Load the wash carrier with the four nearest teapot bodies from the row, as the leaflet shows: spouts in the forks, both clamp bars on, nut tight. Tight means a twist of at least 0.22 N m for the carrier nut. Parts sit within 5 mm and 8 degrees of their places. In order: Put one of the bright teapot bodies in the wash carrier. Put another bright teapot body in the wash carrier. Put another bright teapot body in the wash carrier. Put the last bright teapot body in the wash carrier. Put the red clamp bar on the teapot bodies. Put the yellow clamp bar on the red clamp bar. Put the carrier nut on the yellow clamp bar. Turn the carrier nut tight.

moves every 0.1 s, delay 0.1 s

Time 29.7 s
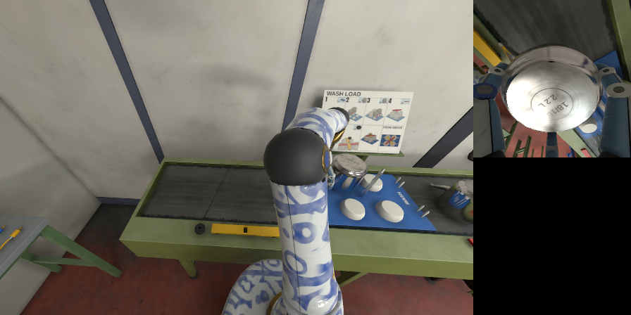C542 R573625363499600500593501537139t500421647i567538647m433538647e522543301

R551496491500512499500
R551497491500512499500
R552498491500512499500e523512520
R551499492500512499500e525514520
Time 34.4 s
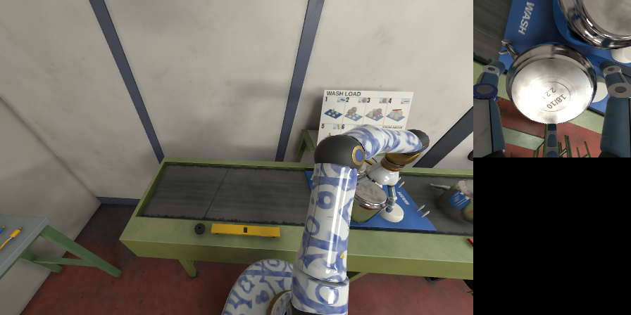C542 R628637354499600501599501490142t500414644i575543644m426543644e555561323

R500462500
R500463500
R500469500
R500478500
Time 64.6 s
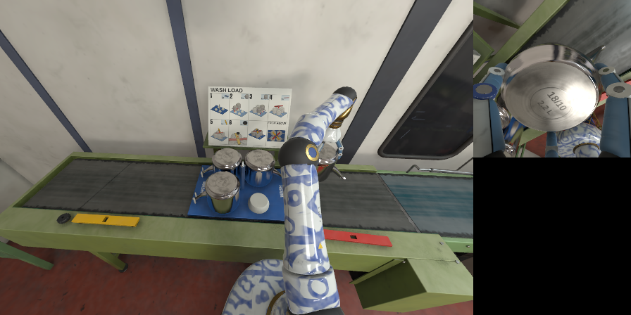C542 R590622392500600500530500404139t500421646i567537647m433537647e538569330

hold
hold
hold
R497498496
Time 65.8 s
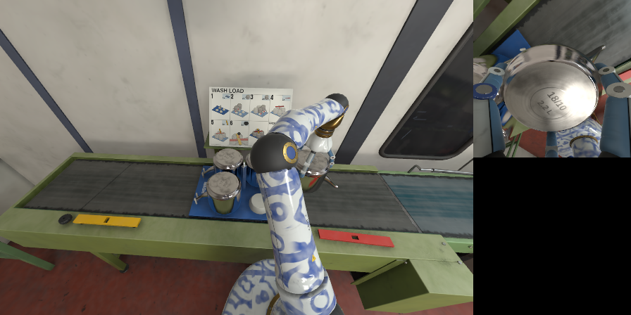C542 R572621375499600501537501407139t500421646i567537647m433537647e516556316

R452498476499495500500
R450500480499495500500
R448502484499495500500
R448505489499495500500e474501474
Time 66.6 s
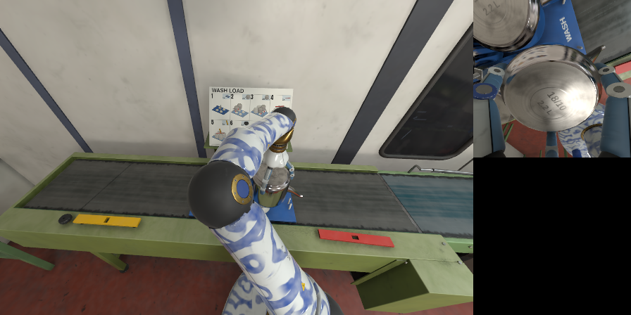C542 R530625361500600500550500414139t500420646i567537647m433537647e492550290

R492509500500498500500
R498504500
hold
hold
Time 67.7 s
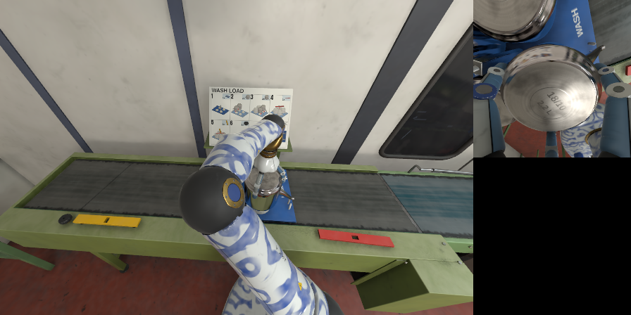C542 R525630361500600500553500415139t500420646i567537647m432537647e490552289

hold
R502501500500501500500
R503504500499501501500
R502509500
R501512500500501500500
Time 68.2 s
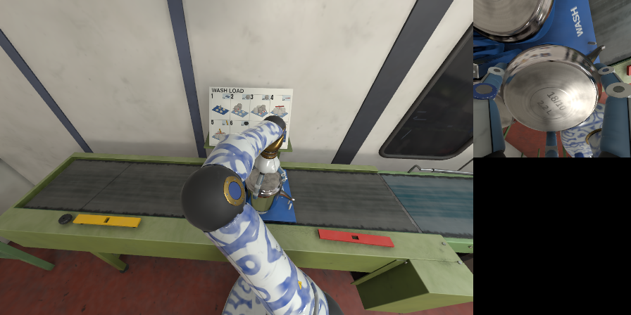C542 R526632361499600499552500415139t500420646i567537647m432537647e490552290

R501513500t499533505i460473501
R500513500t499533505
R501513500t499533505
R500512499t499533505i460474502
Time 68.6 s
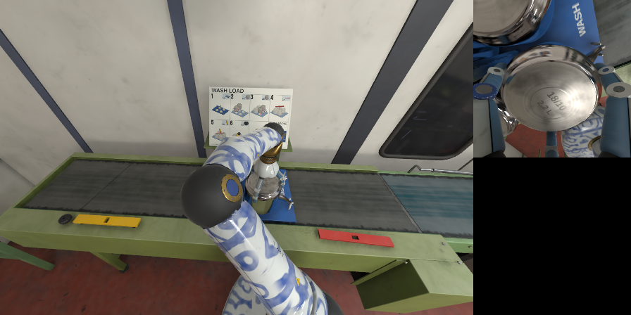C542 R526638361499600499551500414139t500420646i567537647m433537647e489554292

R500509499t499533505
R500506500t499533505
Rt499533505
R500500500t499533505
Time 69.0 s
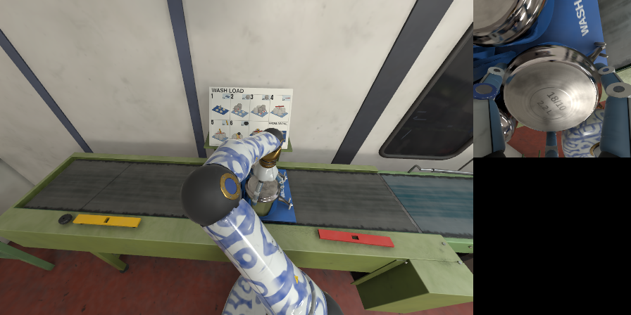C542 R526642361499600499551500414139t500420646i567537647m433537647e489555294

Rt499533505
Rt499533505
R501501500t499524506i470480504m534477504
Rt500508502i490493503m511492503
Rt500499500i501500500m500501500
Ri501501500m499501500
Rt500499501i501501501m499501501
Rt500499501i501501501m499501501
Rt500496499i504503499m497503499
Rt500496498i505504498m496504498
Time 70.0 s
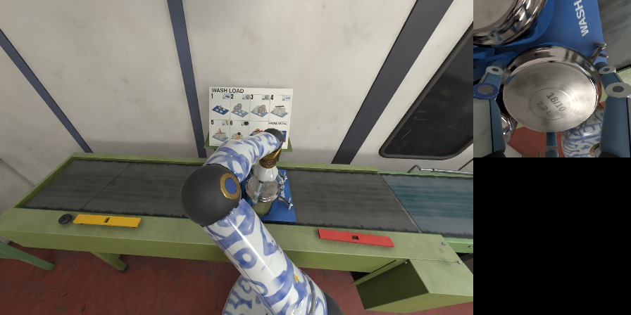C542 R526642361499600499551500414142t500416646i570539647m428539646e489555294

R500500500t500497498m496504498
Rt500500499i502502498m498502499
hold
Ri500501499m501500500
hold
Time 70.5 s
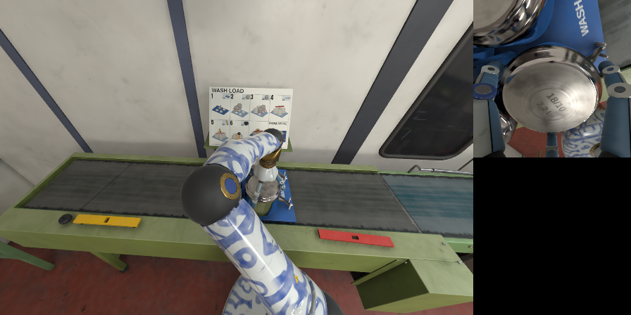C542 R526642361499600499551500414142t500413644i574542644m425543645e489555294

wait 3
R500495500
R500488500
R500479500
R500472500e502494492
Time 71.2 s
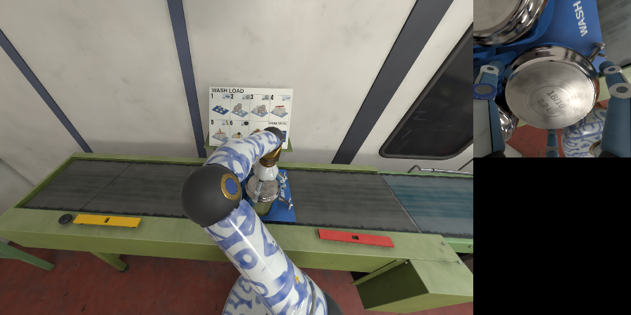C542 R526640361499600499551500414142t500413644i574543644m426543645e489554293

R500473500500497500500
R502477499500493500500
R507478497500487500500
R513479494500483500500
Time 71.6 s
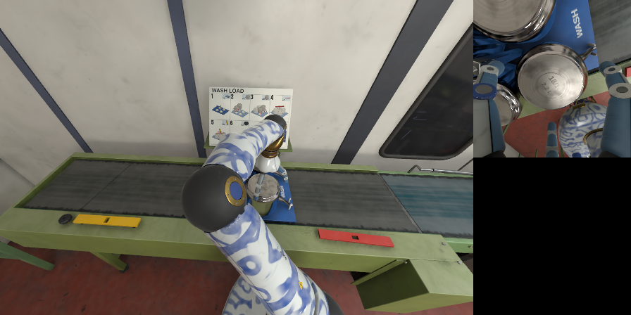C542 R526629361499600500556500417142t500413644i574543644m426543645e491551290

R519484492500482500500
R524490490499482500500
R526496488499481500500
R527500488500481500500
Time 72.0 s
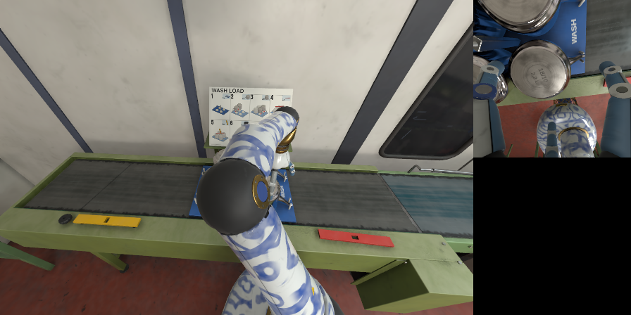C542 R534622358499600500575501434142t500413644i574543644m426543645e499545286

R526502489500481499500
R526504489500481499500t500502502i499499501m501500501
R526506488500482500500t500505503i496498502m505497503
R526507488500482500500t500503502i499500501m502499502
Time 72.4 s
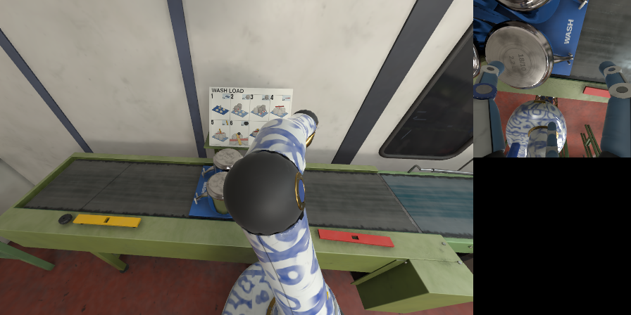C542 R545623353499600500591501459142t500414644i574543644m426543645e508539284

R526508489500481499500i499500500m503498501
R525509489500481499500t500510503i489493504m513492504
R525509489500482500500t500502500i499499501m503499500
R525509489500482500500t500503500i497498501m503499499
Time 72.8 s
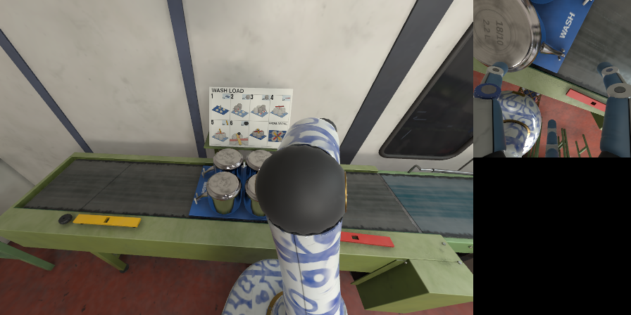C542 R556626348499600500599501486142t500419647i570541646m432539648e517536282

R525510489500481499500t500501499i498499499m499501498
R524510489500481499500t500504500m502499499
R524510489500481500500t500504500i497498500m503498500
R525511490500482500500t500504500i496498500m503498500
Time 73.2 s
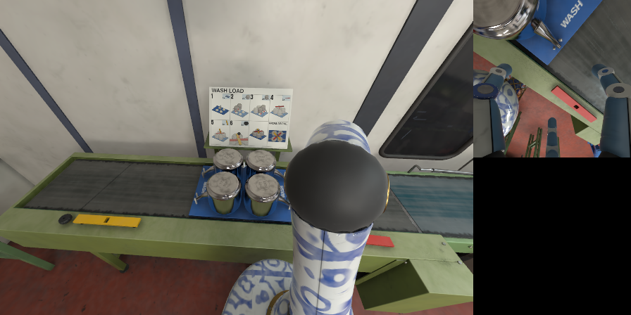C542 R567631343499600500599501514135t500424647i565538647m435538647e525534282

R525511489500482499500i496498500m503498500
R524511489501481499500t500505500m503498500
R524512489501481500500t500503500i497498500m503498500
R524512490500481500500t500505500i497498500m503498500
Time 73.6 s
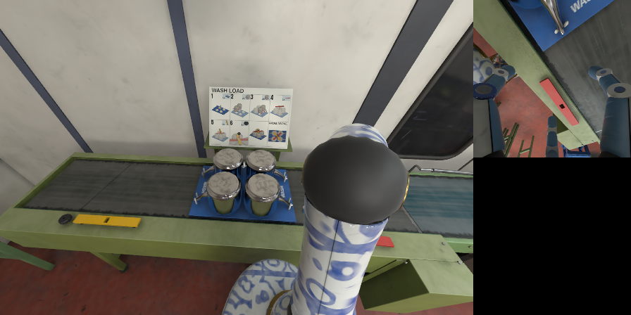C542 R577635338499600500591501541126t500428647i561536647m439535647e531534284

R524512490500481499500t500507500i497498500m503498500
R524512489500481499500t500504500i497498500m503498500
R524512489500482500500t500507500i496498500m503498500
R524512490500482500500t500503500i494497500m506497500
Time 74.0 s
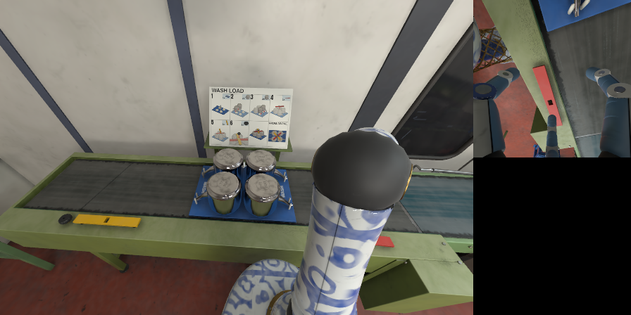C542 R587641334499600500576501566116t500436647i558533647m443533647e535535289

R524512490500481499500t500507500i496498500m504498500
R524512489500481499500t500507500i495497500m505497500
R523513489500481499500m504498500e513506513
R523513490500481500500t500506500i494497500m506497500
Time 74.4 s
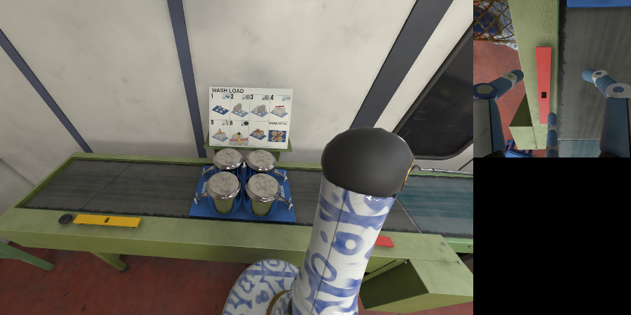C542 R598646329499600500554500584103t500443647i553531647m448530647e541537294

R524512490500481500500i496498500m504498500
R524512489500482499500t500499500i496498500m504498500
R521511490500483499500t500499500i496497500m504498500
R517509492500486500500t500500499m503498500
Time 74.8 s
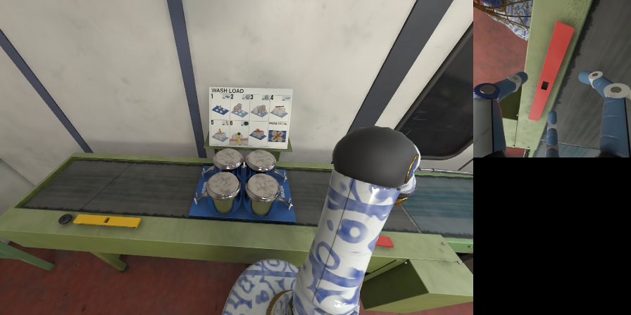C542 R608652324499600500529500596092t500448647i547528647m453527647e549540298

R513506495501490500500t500502500
R508504497501494499500t500502500i496498500m504497500
R503502498500497499500t500509499i487492498m513492498
Rt500501500i500500499m500500499
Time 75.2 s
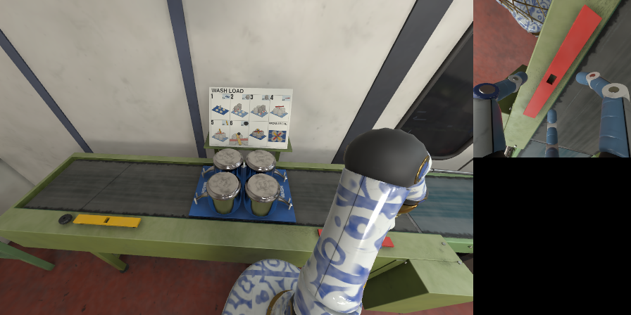C542 R614655322499600501513499599086t500448647i544525647m456525647e554542300

Rt500499500i503502500m496502500
Ri507504501
hold
Rt500501500i500500501m501500500
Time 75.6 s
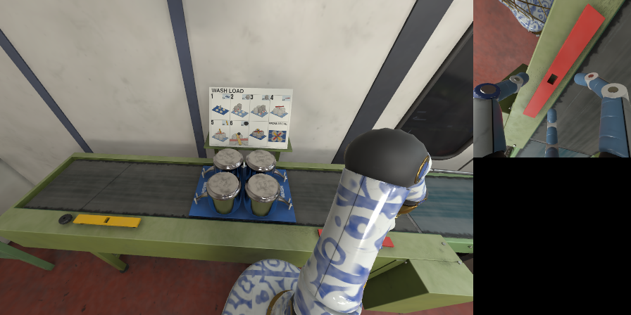C542 R614655322500600500512500599083t500450647i543525646m457525646e554542300

R500503502i499500500m501500500
R500507505t500503500i498499500m503499500
R500513506i497498500m503498500
R500518505t500505499i493496499m507496499
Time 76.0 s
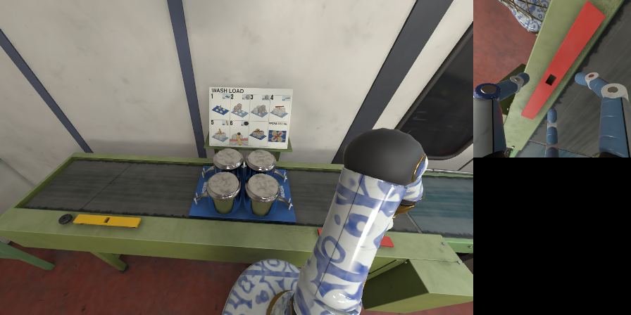C542 R614658323500600500512500599082t500451647i543525647m458525647e555543301

R500519502t500501500i499499500m501499500
R500518501i500500499
R500514500t500499500i502501500
R500510500
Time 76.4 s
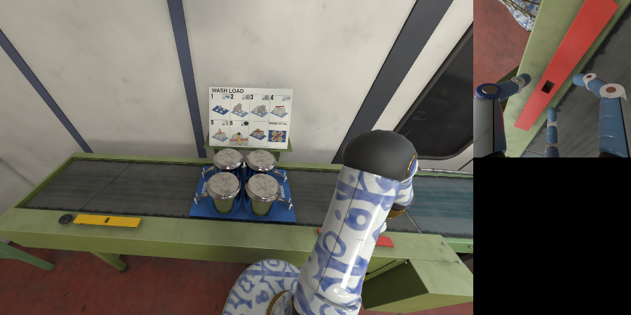C542 R614666324499600500512500599077t500453647i540523646m460523646e558546305

R500505500
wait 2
Rt500503500i498499500m502499500
Rt500508500i493496500m507496500
Rt500512500i490494500m510494500
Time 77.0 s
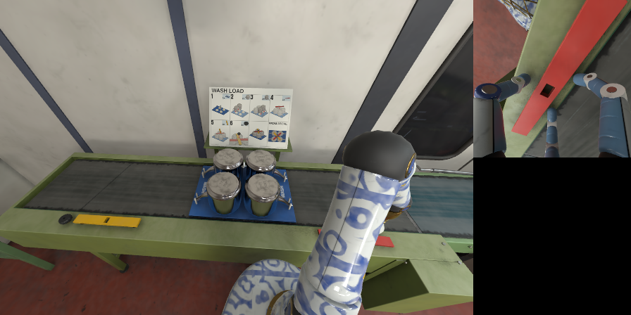C542 R614668324500600500512500599077t500454646i540523646m460523646e559548306

Rt500512500i490494500m510494500
Rt500512500i490494500m510494500
Rt500512500i490494500m510494500
Rt500501500i498499500m502499500
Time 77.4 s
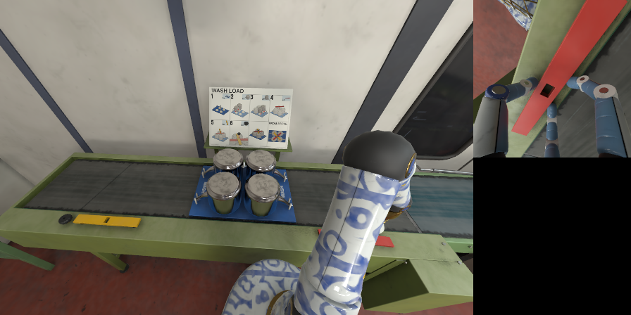C542 R614668324500600500512500599051t500467647i529517647m471517647e559548306

R500500500t500503498i497497498m503497498
Rt500504497m503496497
Rt500508498i495495498m506495498
Rm505495499
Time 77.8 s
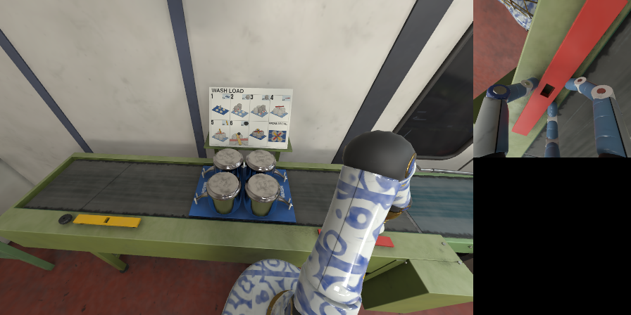C542 R614668324500600500512500599047t500467646i526516646m474516646e559547306

Rm504495499
hold
R500499500
R500495500500499500500
R499489500
R495479501500497500500i497495499m503494499e488492492
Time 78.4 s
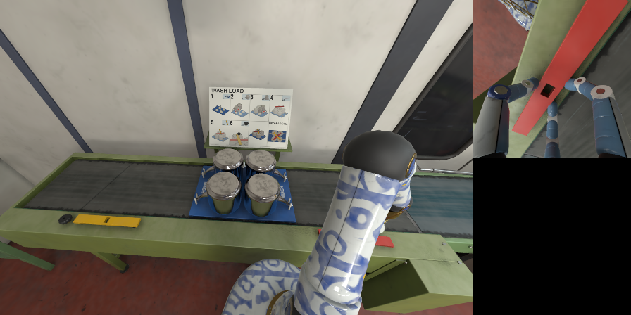C542 R614667324500600500512500599046t500468647i526516646m474516646e559547306

R490470504500495501500i495496498m505496498
R481464509500493500500
R473463512500492500500
R466465515499491500500
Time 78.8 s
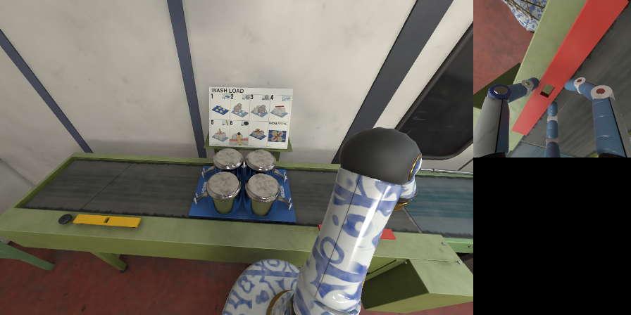C542 R609655326500600501505499600045t500468647i525516646m475516646e551541299

R462468518499491501500
R458472520500491501500
R457474521500491501500
R456476522500491501500
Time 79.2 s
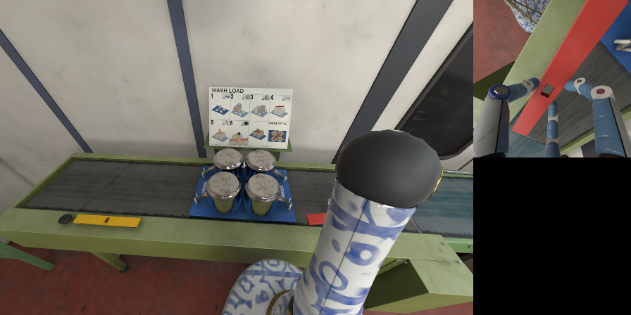C542 R594641333500600500492500600044t500468647i525516646m476516646e542535287

R456479523499491500500
R455480523499491500500i497495499m503495499
R455481524500491501500
R455482524500491501500
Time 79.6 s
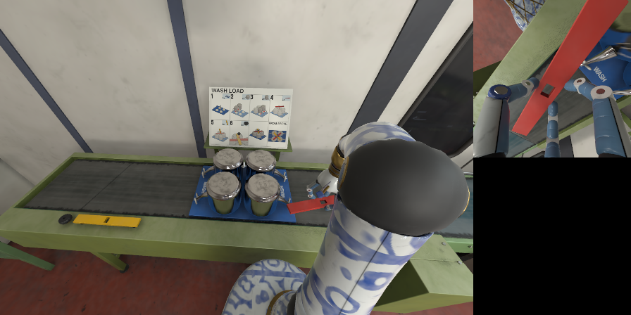C542 R575632343500600500478501598044t500468647i525516646m476516646e539533280

R455483524500491501500
R455484525500491501500
R456485525500491501500
R456485525500491501500
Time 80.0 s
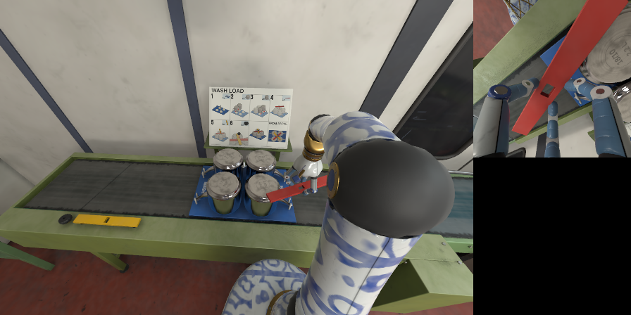C542 R555624354500600500465500594044t500468647i525516646m476516646e535533281

R455486526501491501500e483506514
R455487527501491500500
R455487527500491500500
R455488527500491501500
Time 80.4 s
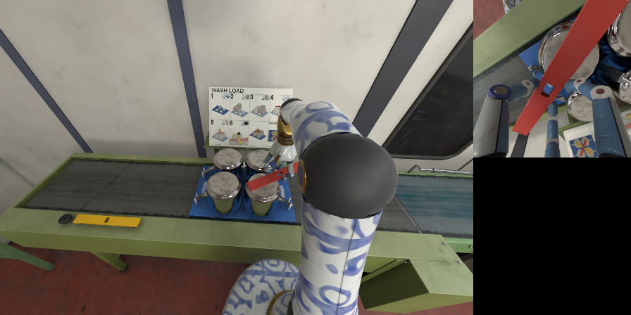C542 R536618365500600500453500588044t500468647i525516646m476516646e528535287

R455491527501491501500
R457494527501491500500
R460497526500492500500
R467503522500493501500
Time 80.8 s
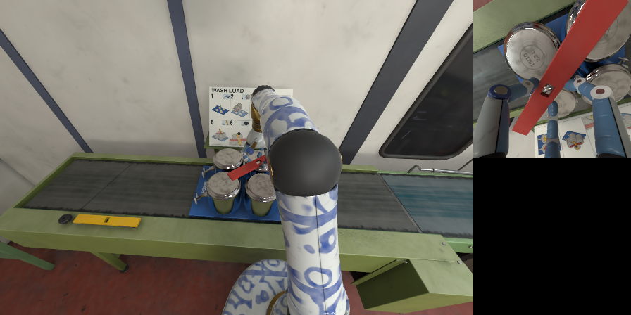C542 R517614377500600499442500581044t500468647i525516646m476516646e521541297

R476509516501494501500i498494499m502495499
R486510509501496501500
R494509504
R499506501501499500500
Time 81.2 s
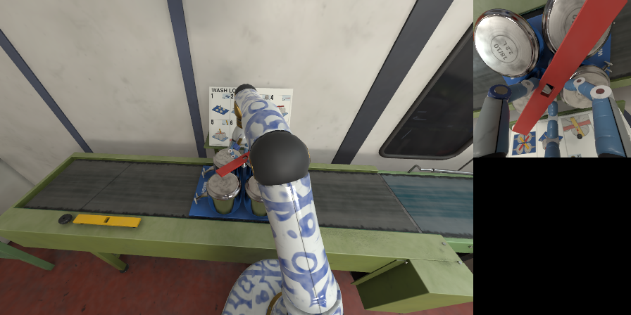C542 R506617384500600499435500576045t500468647i525515646m476516646e516546304

hold
hold
hold
R501502500499501499500
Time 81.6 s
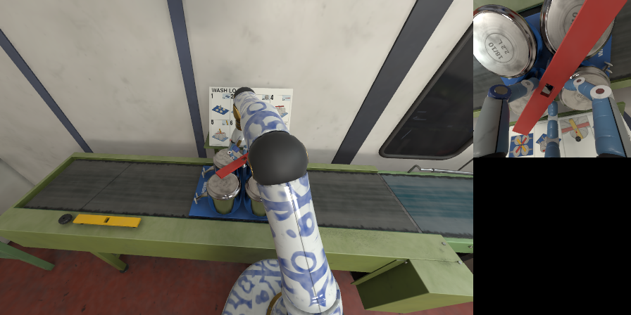C542 R505619384500600500434500575045t500468647i525515646m476516646e516546304

R501506500
R501511500
R501514500
R500515500
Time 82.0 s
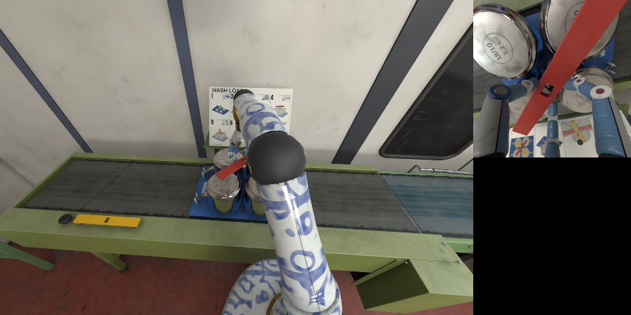C542 R506621384500600499435501576045t500468647i525515646m476516646e515547305

R500514500
R500513500
R501513499
R500511500
